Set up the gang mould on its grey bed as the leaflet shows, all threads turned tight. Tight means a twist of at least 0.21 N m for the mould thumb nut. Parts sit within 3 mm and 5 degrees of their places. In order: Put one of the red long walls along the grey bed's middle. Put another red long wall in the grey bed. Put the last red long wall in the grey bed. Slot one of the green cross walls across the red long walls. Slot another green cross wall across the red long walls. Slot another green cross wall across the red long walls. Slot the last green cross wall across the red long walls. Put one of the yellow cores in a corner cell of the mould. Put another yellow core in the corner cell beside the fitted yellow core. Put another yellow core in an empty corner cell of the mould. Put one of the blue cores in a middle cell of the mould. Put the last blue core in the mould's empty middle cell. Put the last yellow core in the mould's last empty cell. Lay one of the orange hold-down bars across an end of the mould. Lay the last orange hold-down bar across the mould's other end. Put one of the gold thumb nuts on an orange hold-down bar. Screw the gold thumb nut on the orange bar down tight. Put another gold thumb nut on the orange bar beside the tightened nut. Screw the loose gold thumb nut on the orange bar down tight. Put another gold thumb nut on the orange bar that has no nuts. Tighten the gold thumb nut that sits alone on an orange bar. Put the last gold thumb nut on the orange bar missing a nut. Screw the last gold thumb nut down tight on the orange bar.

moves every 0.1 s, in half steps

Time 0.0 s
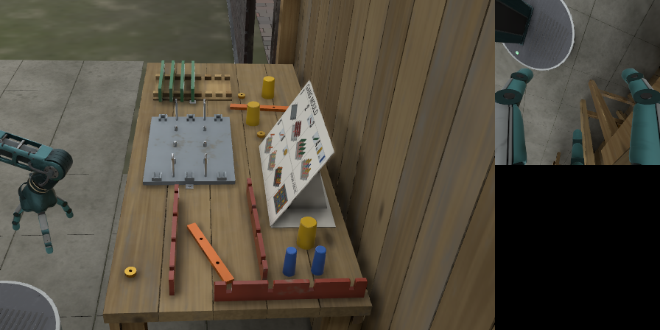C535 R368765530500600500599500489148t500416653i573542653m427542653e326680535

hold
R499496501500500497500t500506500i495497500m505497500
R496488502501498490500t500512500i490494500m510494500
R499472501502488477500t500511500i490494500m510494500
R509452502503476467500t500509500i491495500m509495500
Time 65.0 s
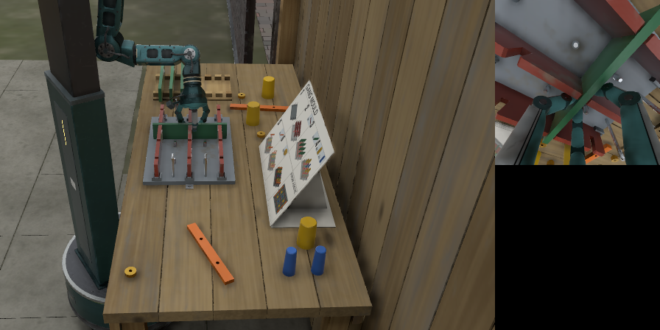C535 R464748647501600506483495598028t500491652i529517653m479512652e395681659

hold
hold
R500500500t500491500i508504500m498501500
Rt500492498i511507500m496502500
Rt500492498i512507501m495503500
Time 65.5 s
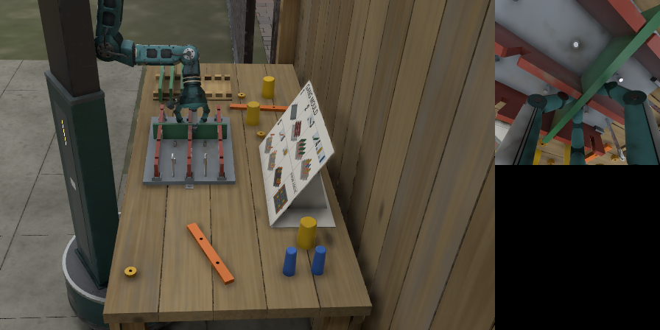C535 R464748647502600506483495598039t500485651i536521652m477513652e394681659

Rt500490499m495503499
Rt500494501i501500500m499501500
Rt500497502i497498500m501499501
Rm502499501
hold
hold
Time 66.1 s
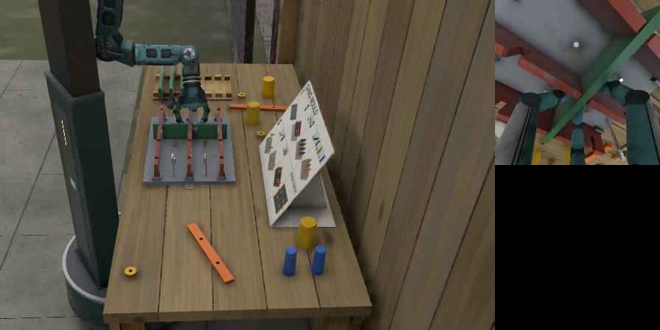C535 R464748647502600506483495598045t500478652i538522653m476514653e394681659

hold
R500480500
R499456504
R495434523500494500500
R491424549500484500500
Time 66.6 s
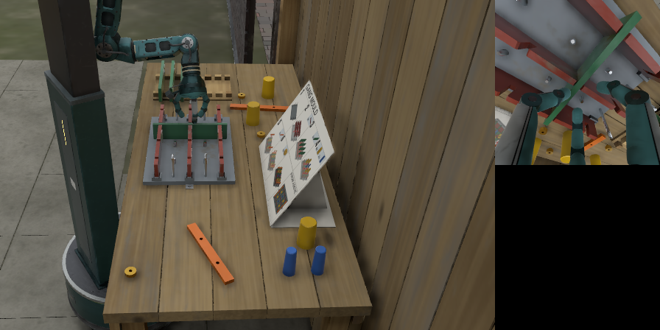C535 R463737651502600506480495598045t500478652i537522653m476514653e393681658

R486438584499468499500
R480460614499454499500
R475478629499446499500
R475488634499440499500
R477496636497434500500
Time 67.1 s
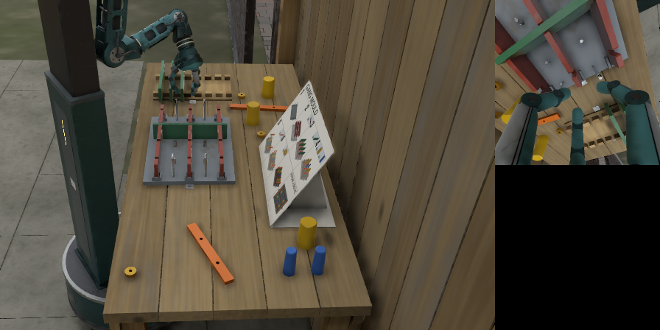C535 R457729682502600503438499578045t500478652i537522653m476514653e398681647

R475500637497430500500
R475502637499430501500
R475502637499430501500
R474502636500430500500
R474500636500434500500
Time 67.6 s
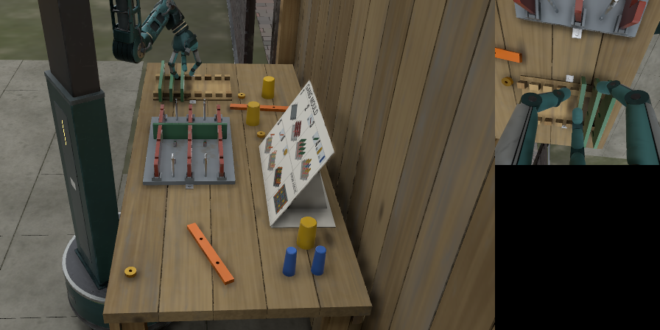C535 R450729718501600501403501525045t500478652i537522653m476514653e411683658

R475502637499438501500
R475508634499444501500
R480520620500454500500
R482534600501466501500
R489542560503480500500
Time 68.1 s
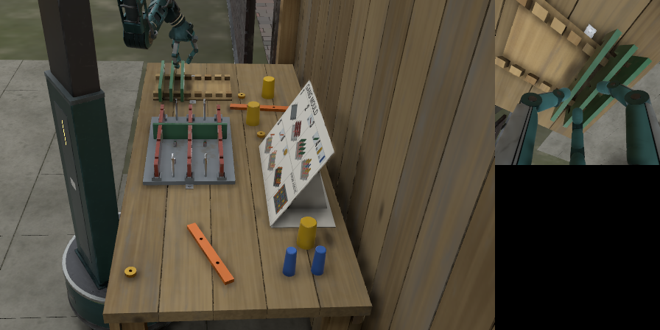C535 R444734749501600499401500483045t500478652i537522653m476514653e415680680

R494542524503492500500
R499528504
hold
hold
R501500501
